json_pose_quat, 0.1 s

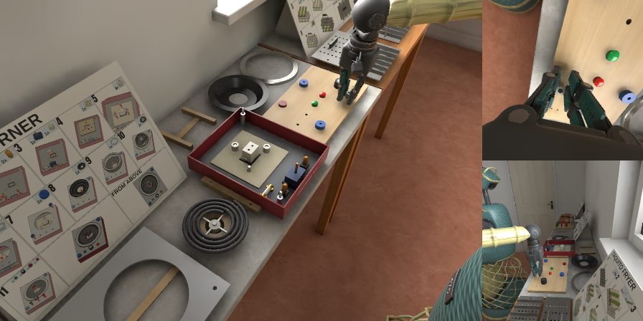R 558 -459 45, 0 0 -100, 100 -1 0, 17. Camera 355 396 664, 37 -57 -74, -83 -56 1
{"arm": {"position": [0.558, -0.459, 0.045], "rotation": [0.000, -0.710, -0.704, -0.003], "gripper": 0.017}}

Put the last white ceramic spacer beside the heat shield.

{"arm": {"position": [0.563, -0.438, 0.077], "rotation": [0.000, -0.710, -0.704, -0.002], "gripper": 0.011}}
